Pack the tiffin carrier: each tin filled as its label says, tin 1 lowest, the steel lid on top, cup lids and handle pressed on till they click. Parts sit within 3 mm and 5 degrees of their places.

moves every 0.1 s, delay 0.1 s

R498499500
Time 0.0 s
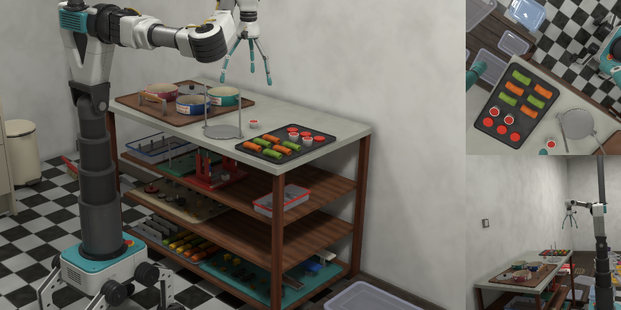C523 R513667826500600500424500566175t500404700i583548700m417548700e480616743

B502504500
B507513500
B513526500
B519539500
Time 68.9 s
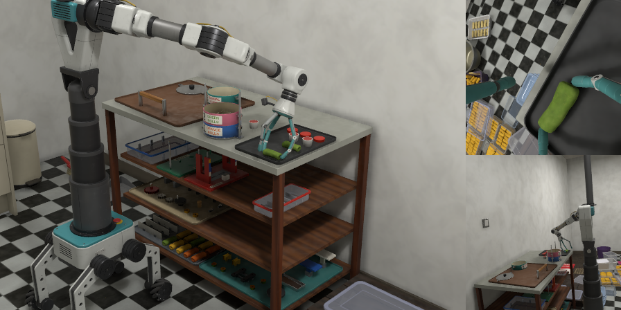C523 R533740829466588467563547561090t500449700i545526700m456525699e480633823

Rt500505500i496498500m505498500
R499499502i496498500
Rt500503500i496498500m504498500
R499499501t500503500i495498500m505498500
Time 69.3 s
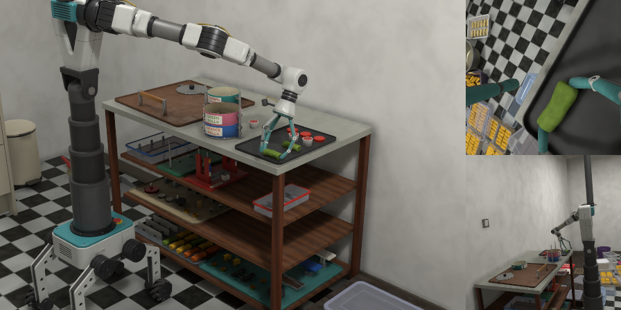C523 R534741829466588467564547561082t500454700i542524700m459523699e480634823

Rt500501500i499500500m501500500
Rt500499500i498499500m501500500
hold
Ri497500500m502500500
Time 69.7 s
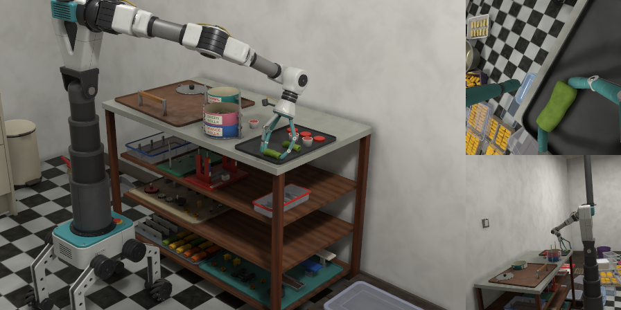C523 R534741829466588467564547561081t500455700i542523700m459523700e480634824

hold
Ri496500500m503500500
Ri496500499
hold
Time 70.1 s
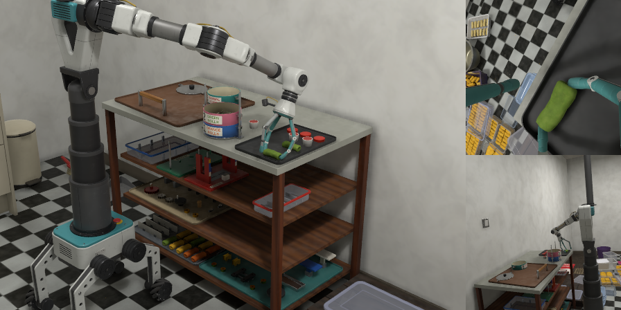C523 R534741830466588467564547561080t500454700i541523700m459523700e480634824

R498496500
R498488500i497500500m503501500
R498476501m504501500
R497457502i497499500e497483488
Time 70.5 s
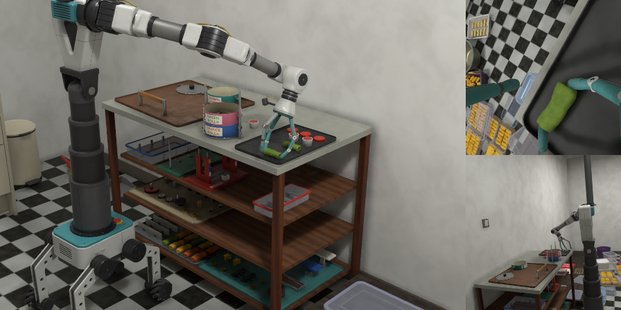C523 R534738830466588467564547561080t500454700i540524699m460524700e480632822

R495441505e494478482
R488431513500499500500m503499500e492475478
R481429522500498500500m503498499
R474433533i496499500
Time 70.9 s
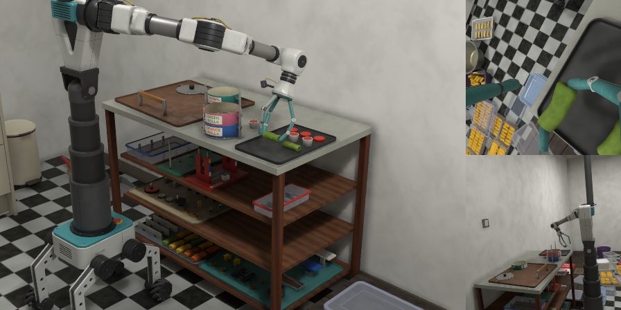C523 R531717833467589467563546562080t500454700i540523699m460524700e477624814

R469438540500498501500
R464445547500498501500m503499500
R461451552500497501500
R458458555500497501500
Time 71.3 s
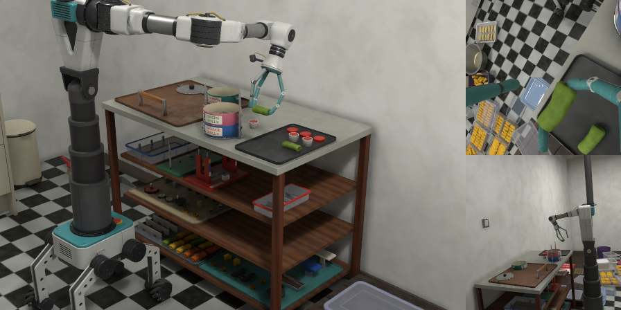C523 R520698848468589466561546564079t500454700i539523699m460523699e475620810

R457463557500497501500i497499500
R456468559500497501500
R455472561e512493524
R454478562500498501500m504499500e514492529
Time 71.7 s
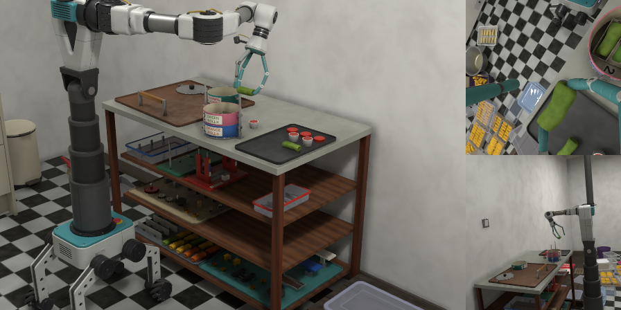C523 R506687868469589465559547566079t500454700i540523700m460523699e478619816

R453484563500498500500e514492534
R454493561500498500500e514495536
R457501556
R468509542500499501500m503499500
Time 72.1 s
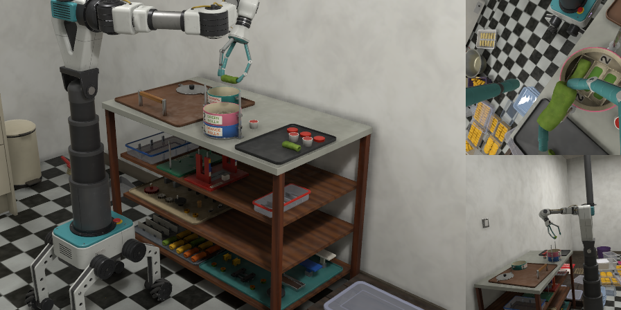C523 R490684889471588464557547567079t500454700i540523700m461523700e483616828

R479514526
R490512511
R495506503
hold
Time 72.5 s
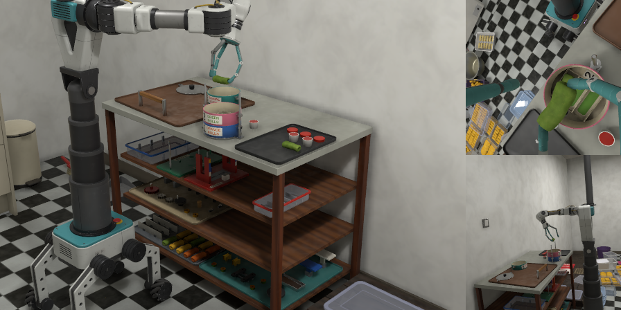C523 R485688896470588463557547568079t500454700i540523700m460523700e484618833

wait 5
R499499500
Ri497500499m503500499
hold
hold
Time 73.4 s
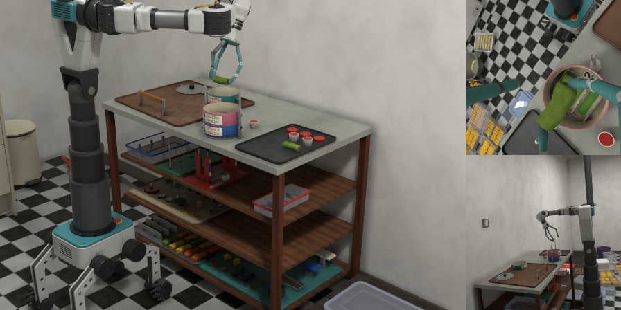C523 R486688895470588464557547568079t500454700i540523699m460523699e484618833

hold
R498508500
R498519499i497499500m503499500
R498537499
R499551499
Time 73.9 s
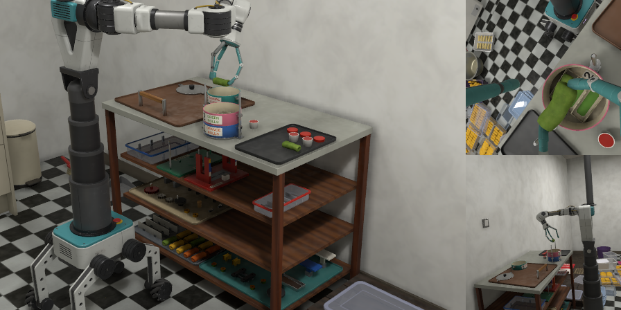C523 R485692895470588464556547568079t500454700i540523699m460523699e484619833

R498562500
R499564500e501518508
R499555500
R499543500
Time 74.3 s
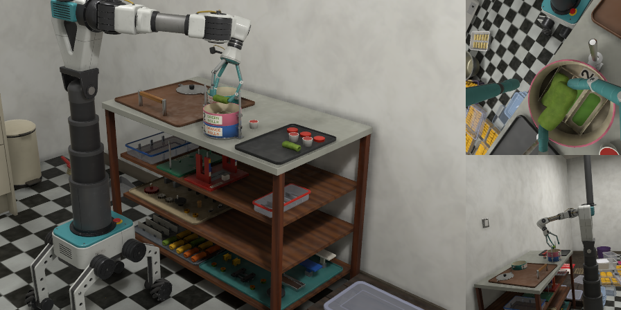C523 R485713895470588463556548567079t500454700i540523699m460523699e485626836

R498530500i497499501m503499501
R498522499t500497500i500500501m500501501
R498513499t500493500i504503501m496503501
R498505499i505504500m495504500
